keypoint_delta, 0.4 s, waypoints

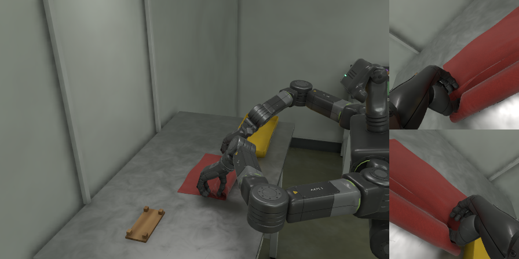R 127 777 1349, 1 100 -1, -93 1 35, 26, tips 15 25 124, 21 66 126, 4 65 126, -12 66 122, -28 68 109. L 37 777 1117, 0 100 0, 93 0 -36, 25, tips 15 -26 124, 21 -66 125, 4 -66 126, -12 -66 121, -27 -68 109. Base. Camera 793, -2 43 90, 100 4 0

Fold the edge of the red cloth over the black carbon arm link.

R500500500496501501505501498t500501501i500499500m500500500r500500500l500500500 L501501500485501506514501494t501487497i500509498m500505498r500507500l500506500 B500500500
